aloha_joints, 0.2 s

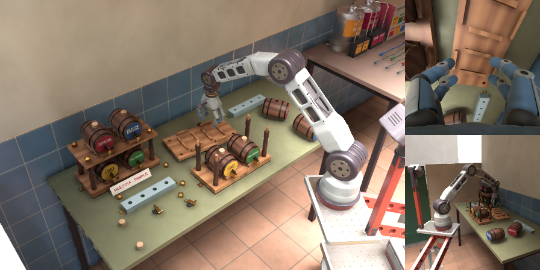R joints 42 40 82 -4 55 6, 781 -447 147, 0 -8 -100, 70 -71 6, 60, tips 18 -38 147, 18 38 147, -18 38 146, -18 -38 147. Torso joints 366. Base. Camera 925 1134 1329, -5 -78 -63, -100 6 0
[0.725, 0.704, 1.427, -0.068, 0.960, 0.101, 0.47, 0.018, -0.038, 0.147, 0.018, 0.038, 0.147, -0.018, 0.038, 0.146, -0.018, -0.038, 0.147, 0.366, 0.000, 0.000, 0.000]

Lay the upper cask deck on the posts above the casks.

[0.723, 0.791, 1.348, -0.027, 0.976, 0.230, 0.47, 0.018, -0.038, 0.146, 0.018, 0.038, 0.147, -0.018, 0.038, 0.146, -0.018, -0.038, 0.147, 0.366, 0.000, 0.000, 0.000]
